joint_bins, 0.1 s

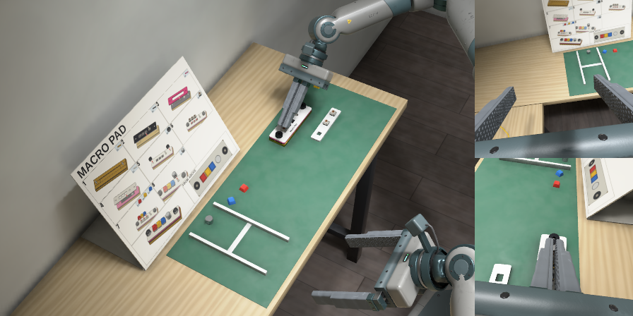R joints 87 91 -96 106 -55 45 -55, 547 -459 47, 46 59 -66, 78 -62 0, 4. L joints 89 50 -45 139 -102 88 48, 534 152 320, 69 -43 -58, -57 -82 -7, 128. Torso joints 565. Base. Camera 721 806 1423, -2 -64 -76, -100 8 -4

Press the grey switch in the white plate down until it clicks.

127 128 127 128 129 126 126 14 128 128 128 128 128 128 128 255 128 128 128 128
